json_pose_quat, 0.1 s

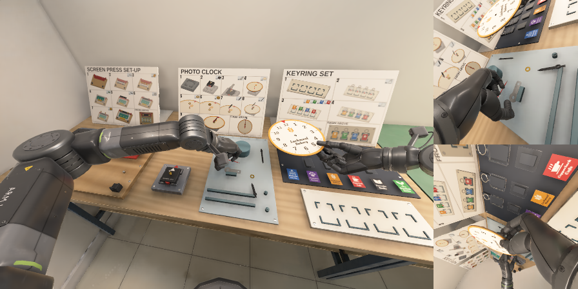R 567 -247 925, 47 88 7, 16 -1 -99, 0, tips 15 40 124, 26 53 125, 5 52 125, -10 43 56, -22 42 51. L 519 45 837, 2 -1 -100, -72 70 -2, 17, tips 16 -24 106, 17 -69 106, 6 -44 73, -10 -41 65, -21 -39 58. Base. Head 10 32. Camera 175 14 1254, 72 15 -68, 17 -99 -3
{"right": {"position": [0.567, -0.247, 0.925], "rotation": [0.694, -0.672, 0.116, -0.230], "gripper": 0.000, "thumb": [0.015, 0.040, 0.124], "index": [0.026, 0.053, 0.125], "middle": [0.005, 0.052, 0.125], "ring": [-0.010, 0.043, 0.056], "little": [-0.022, 0.042, 0.051]}, "left": {"position": [0.519, 0.045, 0.837], "rotation": [0.004, -0.390, 0.921, -0.009], "gripper": 0.017, "thumb": [0.016, -0.024, 0.106], "index": [0.017, -0.069, 0.106], "middle": [0.006, -0.044, 0.073], "ring": [-0.010, -0.041, 0.065], "little": [-0.021, -0.039, 0.058]}, "base": [0.000, 0.000, 0.000], "head": [0.173, 0.559]}

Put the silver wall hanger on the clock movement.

{"right": {"position": [0.567, -0.247, 0.926], "rotation": [0.695, -0.671, 0.116, -0.230], "thumb": [0.016, 0.073, 0.107], "index": [0.020, 0.037, 0.118], "middle": [0.005, 0.037, 0.117], "ring": [-0.011, 0.043, 0.056], "little": [-0.021, 0.041, 0.051]}, "left": {"position": [0.520, 0.045, 0.833], "rotation": [0.004, -0.390, 0.921, -0.013], "gripper": 0.018, "thumb": [0.016, -0.022, 0.107], "index": [0.016, -0.072, 0.108], "middle": [0.006, -0.044, 0.074], "ring": [-0.010, -0.041, 0.066], "little": [-0.021, -0.039, 0.059]}, "head": [0.172, 0.559]}
